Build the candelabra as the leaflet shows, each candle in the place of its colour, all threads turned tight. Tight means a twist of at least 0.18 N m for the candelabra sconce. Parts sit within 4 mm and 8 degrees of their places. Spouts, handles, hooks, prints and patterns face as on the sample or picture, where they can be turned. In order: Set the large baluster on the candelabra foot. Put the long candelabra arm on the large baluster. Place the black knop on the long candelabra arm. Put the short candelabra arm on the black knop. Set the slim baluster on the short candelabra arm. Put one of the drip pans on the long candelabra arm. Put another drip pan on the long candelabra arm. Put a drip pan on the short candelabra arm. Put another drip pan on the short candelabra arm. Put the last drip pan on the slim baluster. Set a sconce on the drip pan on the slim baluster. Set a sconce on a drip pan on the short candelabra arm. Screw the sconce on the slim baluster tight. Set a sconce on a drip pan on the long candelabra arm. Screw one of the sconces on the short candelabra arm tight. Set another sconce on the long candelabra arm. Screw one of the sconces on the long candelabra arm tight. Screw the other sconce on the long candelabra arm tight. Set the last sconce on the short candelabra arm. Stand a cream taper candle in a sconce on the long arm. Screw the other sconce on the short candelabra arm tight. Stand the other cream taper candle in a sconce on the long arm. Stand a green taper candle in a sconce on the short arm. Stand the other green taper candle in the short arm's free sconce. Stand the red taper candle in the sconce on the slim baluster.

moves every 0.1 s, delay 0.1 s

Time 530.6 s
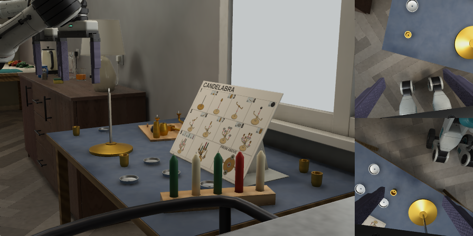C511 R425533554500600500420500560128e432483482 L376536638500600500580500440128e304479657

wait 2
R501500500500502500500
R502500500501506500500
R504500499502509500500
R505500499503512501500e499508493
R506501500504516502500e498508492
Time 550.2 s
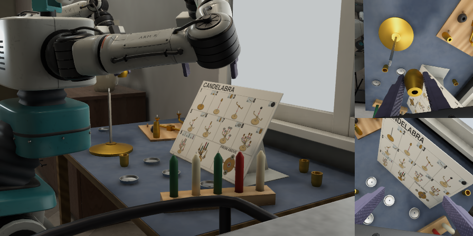C511 R520527531516592535590500457128e515502442 L445533609531591472569499572040e353491643

L478513478499515501500
L487517487499508501500
L494516494
L498510498
hold
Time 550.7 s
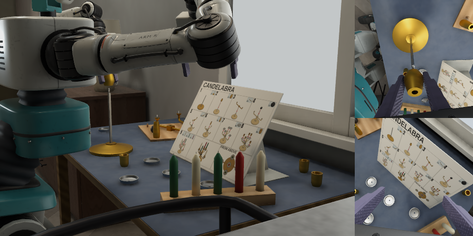C511 R520527531516592535590500457128e515502442 L438540602526591467579500562040e350496643

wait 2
L500500500
L501502501
L501504501
L500505500e498498499
L500505500
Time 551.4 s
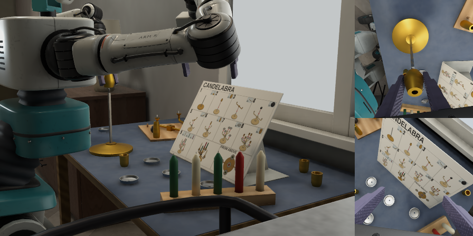C511 R520527531517592535590500457128e515502442 L438541603525591467579500562040e350495643

L500504500
L500504500
L500504500
L500504500
L500504500
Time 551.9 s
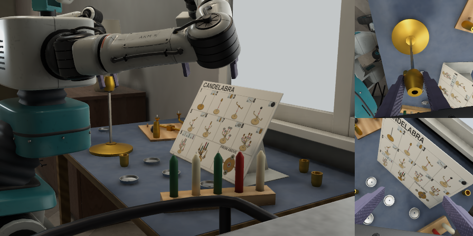C511 R520527531517592535590500457128e515502442 L438544603526591467579500562040e349496643

L500504500
L500504500
L500505500
L500505500
L500504500
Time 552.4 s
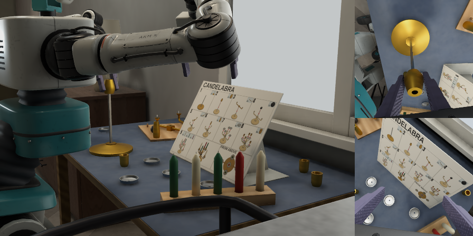C511 R520527531517592535590500457128e515502442 L438547603526591467579500562040e349497643

L499504500
L499503500
L500501500
hold
hold
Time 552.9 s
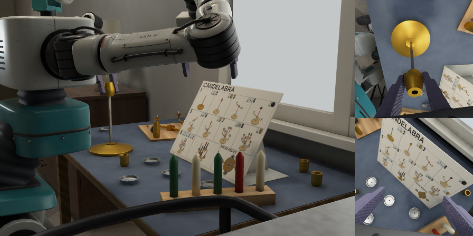C511 R520527531517592535590500457128e515502442 L438549603526591467579500562040e349498643

hold
L500508500
L500518500
L500528500
L500534500
L500537500
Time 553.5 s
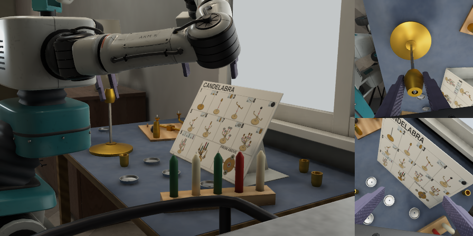C511 R520527531517592535590500457128e515502442 L438558603526591467579500562041e348501644

L500538501501500500461
L499537501
L499536500e504504501
L500536500
L500533501
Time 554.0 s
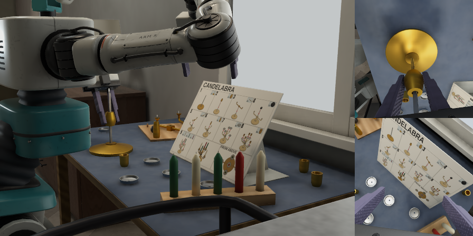C511 R520528531517592535590500457128e515503443 L438580603525591468579500562039e350505645

L500526500
L500518500
L500511500
L500506500500500500518
hold
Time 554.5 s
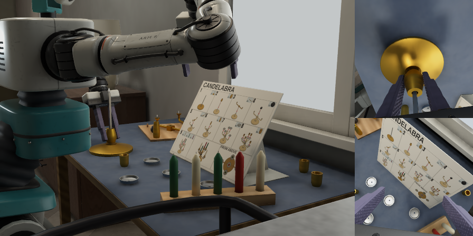C511 R520527531517592535590500457128e515503443 L438591603526591468579500562039e353507645

hold
hold
hold
hold
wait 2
L495494506
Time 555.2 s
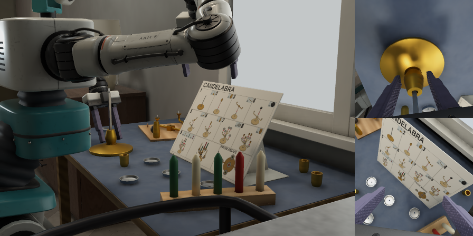C511 R520527531517592535590500457128e515503443 L438591603526591468579500562057e353507645

L490487514
L489482522499498499500
L493480531499496499500
L503480538499492500500
L514480542498487499500
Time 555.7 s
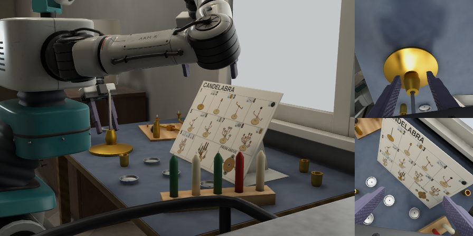C511 R520527531517592535590500457128e515503443 L435583615528590468575499566057e342508642

L524482543498484498500e508493503
L530485542499483498500e516491506
L533489538499483498500e520492507
L534491535499482497482e519493506
L534492533499482497500e521493506
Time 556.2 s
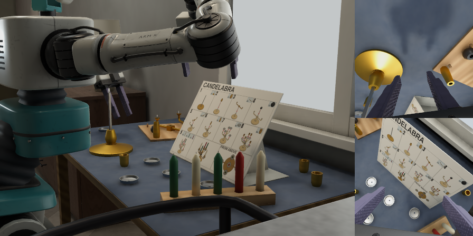C511 R520528531517592535590500457128e515502442 L449574637540588475552500585057e349504644

L534493532499482497500e520493505
L535495531499482497500e523495505
L535496531500482496500e523494504
L535497530500482496500
L536498530500482497500
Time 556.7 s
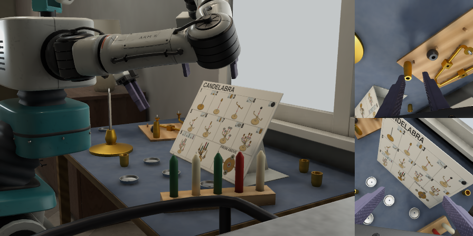C511 R520527531517592535590500457128e515502442 L468571655551585489520500598039e363501647

L537500530500482497500
L538501530501481496500
L539502531501481496500
L541505531501482497500
L542509531501484497500e546500493
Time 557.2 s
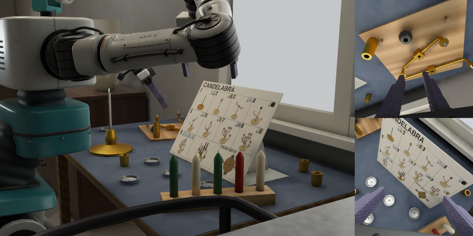C511 R520527531517592535590500457128e515502442 L490571672557582508485501599039e383500647

L541512530502485497500e547504490
L535517525502488498500
L527522518501491499500
L515521511501495499500
L506517505
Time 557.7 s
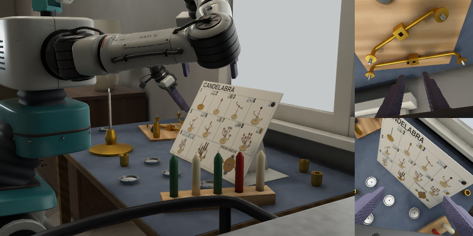C511 R520527531517592535590500457128e515502442 L508580685556580521463501593039e404507642

L501510502
hold
hold
hold
L499506500
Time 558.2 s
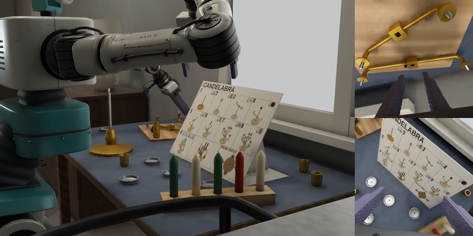C511 R520527531517592535590500457128e515502442 L509583686556579522463500593039e405508642

L498512499
L499517499
L500518500
L500516500
L500512500500500500461
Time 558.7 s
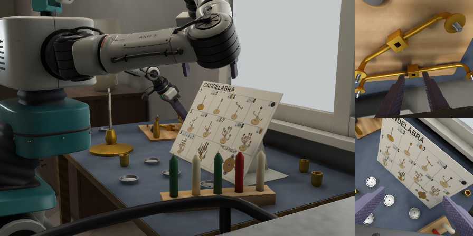C511 R520527531517592535590500457128e515502442 L509592686556580522463500593039e406513641

L500509499
L500505500
L500503500
L500501500
hold
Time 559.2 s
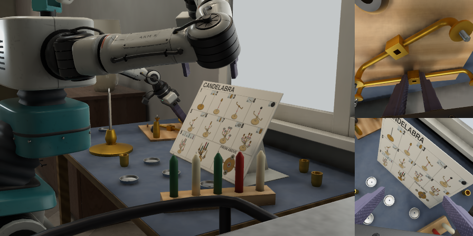C511 R520527531517592535590500457128e515502442 L509594686556579522463500593025e406515641

hold
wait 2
L500488500
L499476499500501500500
L498465496501504499500
L494463490500508500500
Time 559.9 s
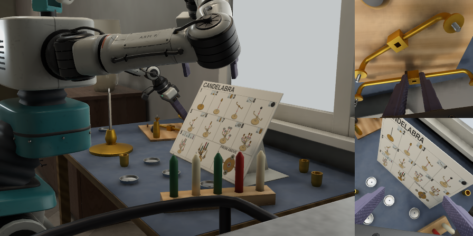C511 R520527531516592535590500457128e515502442 L508586684557580521465500594025e403510642

L488463483500516500500
L484464475500524499500
L480465470500530499500
L478466467500534500500
L477469466500536500500
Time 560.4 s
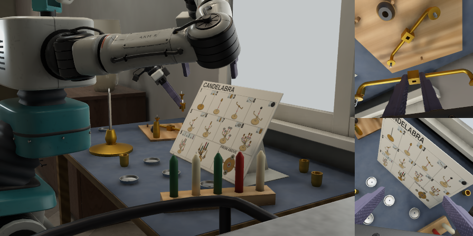C511 R520527531516592535590500457128e515502442 L498567671560580493512499599025e389506647

L477472466499537500500
L476474467499537500500
L476476467500536500500
L475477468500536500500e515492496
L474478469499536500500e518490494
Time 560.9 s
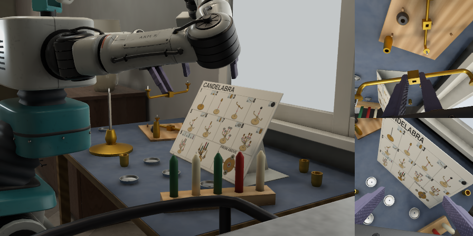C511 R520527531517592535590500457128e515502442 L485553653541580456573500568025e392504646

L474479470499536500500
L473480470500536500500
L472480470500536500500
L471481470499536500500
L471482471499535500500
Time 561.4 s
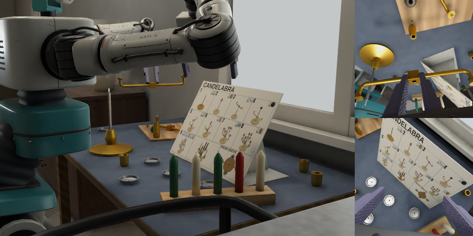C511 R520527531517592535590500457128e515502442 L470543637504580440600499506025e401499642

L471482472500534500500e509483494
L469482470500535501500e504469491
L467483468500535501500e500459488
L466486468499533501500e495464489
L466490468499530501500e492477494
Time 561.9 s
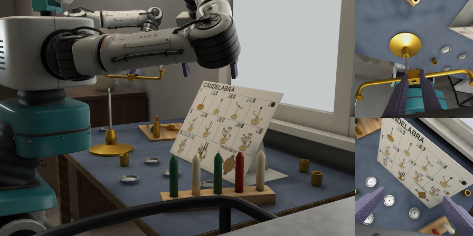C511 R520527531516592535590500457128e515502442 L453534620467580451583500444025e402483638

L471498473499523501500e492488498
L478505478499515500500
L488511486499508500500
L495513494
L499510498
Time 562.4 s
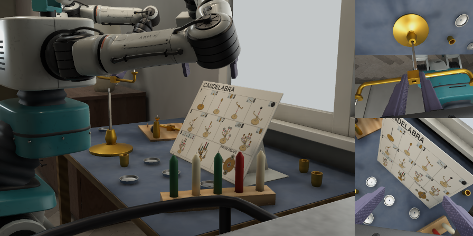C511 R520527531516592535590500457128e515502442 L442537610455580461565500424025e398481638

hold
hold
hold
L499499498
L497499497
L497499496
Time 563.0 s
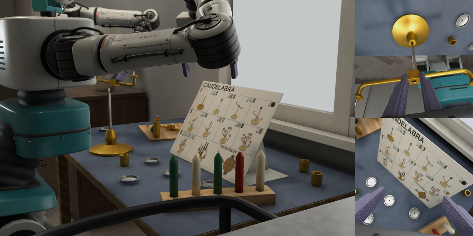C511 R520527531517592535590500457128e515502442 L442539609455580460566500425025e397482639

L497500496
L497500496
L497500496
L497500496500500501500
L497499496
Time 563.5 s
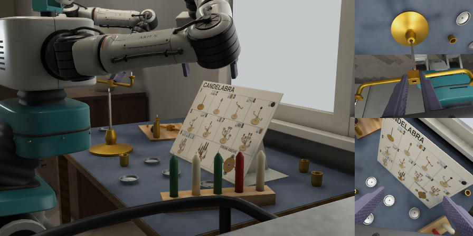C511 R520527531516592535590500457128e515502442 L440539607455580460566500425025e396482639

L497499496
L497500496
L497500496
L497500496
L498501497
